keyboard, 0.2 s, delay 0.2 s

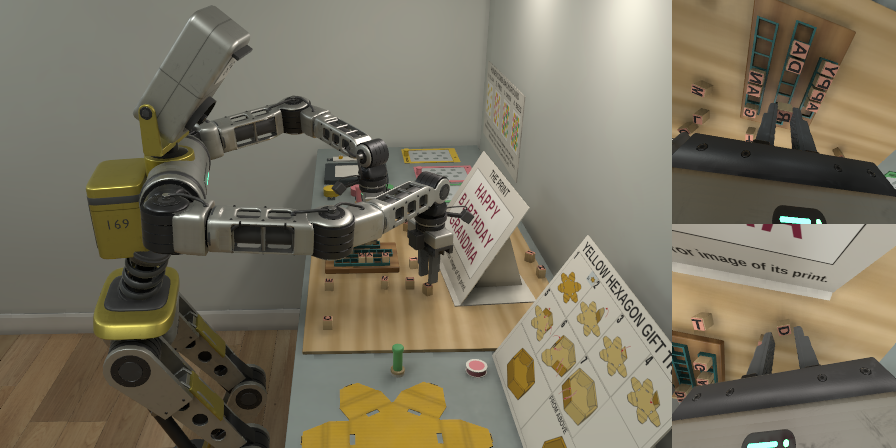R 186 729 1266, 0 100 0, 44 0 -90, 28. L 70 708 1434, 0 100 0, -5 0 100, 19. Base. Camera 790, -1 43 90, 100 3 0

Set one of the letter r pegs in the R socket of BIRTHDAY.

L> f1 x5
